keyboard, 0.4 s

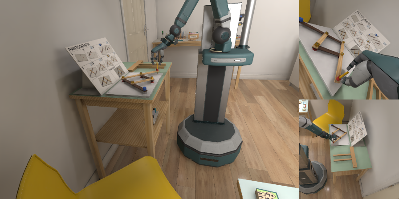R 30 283 1096, -9 100 -1, -99 -9 -6, 14, tips 15 26 124, 15 68 125, 6 43 74. Base. Camera 1174, -3 46 89, 100 7 0

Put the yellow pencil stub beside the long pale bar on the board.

> r16 x1
